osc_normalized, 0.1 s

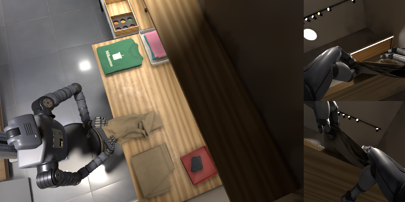R 480 -45 699, 83 42 37, -39 -4 92, 96, tips 15 -26 115, 22 119 116, 4 119 117, -13 120 113, -29 117 93. L 414 55 748, 95 -27 13, 14 2 -99, 0, tips 16 -41 123, 20 -57 126, 3 -54 125, -13 -49 122, -27 -51 109. Base. Camera 594 -261 2136, 15 29 -95, 97 -25 7

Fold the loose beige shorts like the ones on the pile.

[-0.003, -0.002, 0.026, 0.000, 0.000, 0.000, -1.00, 0.000, -0.011, -0.006, 0.006, 0.008, -0.005, 0.000, 0.000, 0.000, 0.000, 0.021, -0.011, -0.006, 0.018, -0.012, 0.000, 0.000, 0.000, 0.000, 0.000, 0.000, 1.00, 0.000, 0.000, 0.000, 0.000, 0.000, 0.000, 0.000, 0.000, 0.000, 0.000, 0.000, 0.000, 0.000, 0.000, 0.000, 0.000, 0.000, 0.000]
